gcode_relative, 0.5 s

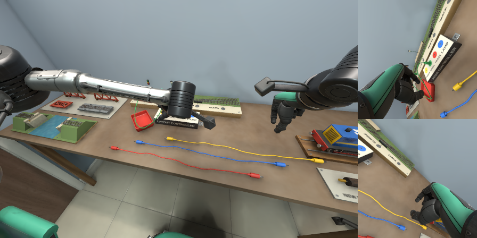R 500 -183 143, -3 -13 -99, 100 -3 -2, 13, tips 15 27 124, 15 67 126, 6 44 74, -10 40 66, -22 39 59. L 498 186 125, 6 61 -79, -100 -2 -9, 9, tips 14 -30 124, 16 -64 126, 6 -43 74, -10 -40 66, -21 -39 60. Base. Head 15 31. Camera 181 23 420, 70 22 -68, 25 -97 -6

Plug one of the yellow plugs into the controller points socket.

T1 G91 G1 X-14.4 Y-37.9 Z-1.5 A-5.5 B0.8 C1.1 S13.2
T2 G91 G1 X-18.3 Y-30.0 Z-68.9 A2.4 B0.2 C-0.3 S8.7
